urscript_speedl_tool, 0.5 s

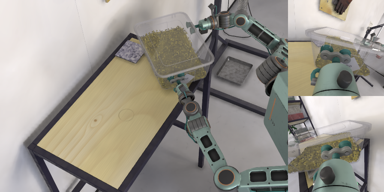R 128 1331 1522, -95 -5 -32, -32 0 95, 40. L 48 1329 1210, -32 -11 94, 95 0 32, 40. Camera 1459, -5 77 64, 100 7 0

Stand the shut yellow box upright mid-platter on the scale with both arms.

speedl(in_tool([0.011, 0.000, -0.067, 0.00, 0.00, 0.00]), a=5) # right
rq_move(0) # right
speedl(in_tool([0.014, 0.001, -0.066, 0.00, 0.00, 0.00]), a=5) # left
rq_move(0) # left
